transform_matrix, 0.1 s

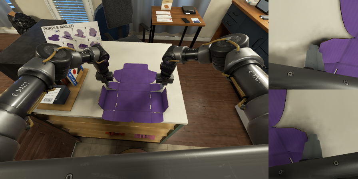R 591 -233 23, 0 0 -100, -11 -99 0, 0. L 637 165 23, 0 0 -100, -11 -99 0, 0. Base. Camera 123 -4 680, 57 -3 -82, -6 -100 0
right matrix: 0.994 -0.112 -0.002 0.591 -0.112 -0.994 -0.001 -0.233 -0.002 0.001 -1.000 0.023; gripper: 0.000
left matrix: 0.993 -0.114 0.005 0.637 -0.114 -0.993 0.004 0.165 0.004 -0.004 -1.000 0.023; gripper: 0.000
base: 0.000 0.000 0.000

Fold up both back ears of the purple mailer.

right matrix: 0.994 -0.113 -0.001 0.593 -0.113 -0.994 0.001 -0.222 -0.001 -0.001 -1.000 0.045
left matrix: 0.993 -0.115 0.006 0.635 -0.115 -0.993 0.003 0.153 0.005 -0.003 -1.000 0.045
